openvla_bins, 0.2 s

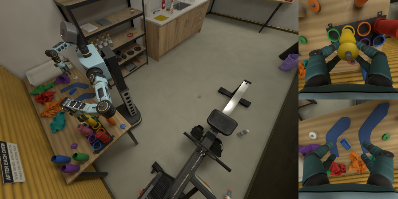R -899 -304 1185, 5 56 83, 54 68 -49, 66, tips 19 -41 131, 19 41 131, -19 41 131, -19 -42 131. L -552 151 918, 5 56 83, 54 68 -49, 33, tips 20 24 130, 19 -25 131, -19 -25 130, -19 24 130. Base. Camera 1869, -5 -56 -83

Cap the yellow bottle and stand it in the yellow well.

128 128 128 128 128 128 150 128 128 128 128 128 128 128 128 128 128 128 128 128 129 129 128 128 128 41 128 128 128 128 128 128 128 128 128 128 128 128 128 128 128
